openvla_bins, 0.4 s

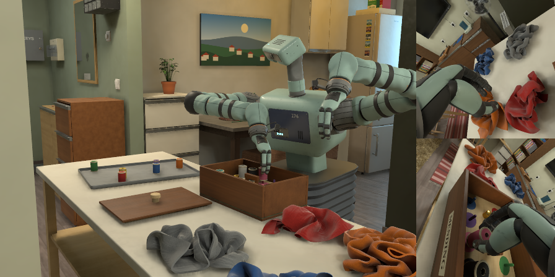R 186 103 1383, 0 98 18, 8 18 -98, 21, tips 13 23 104, 18 55 105, 3 57 105. L 314 -13 1112, -1 98 18, 49 -15 86, 21, tips 12 -23 104, 18 -56 105, 3 -56 105. Base. Camera 442, 0 -98 -17

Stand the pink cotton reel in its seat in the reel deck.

128 137 129 128 128 128 19 128 128 128 128 128 128 128 128 128 128 128 128 128 128 128 67 128 128 128 128 128 128 128 128 128 128 128 128
